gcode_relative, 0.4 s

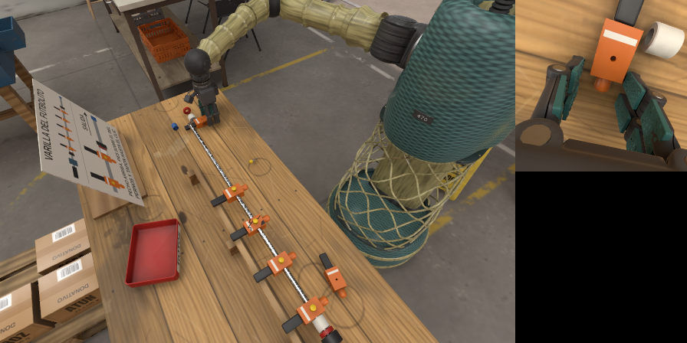R 600 -611 23, 0 0 -100, -19 -98 0, 50. Base. Camera 983 157 734, -38 -48 -79, -75 66 -4

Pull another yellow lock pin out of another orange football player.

G91 G1 X2.7 Y13.1 Z44.4 A-0.5 B-1.9 C0.5 S35.8
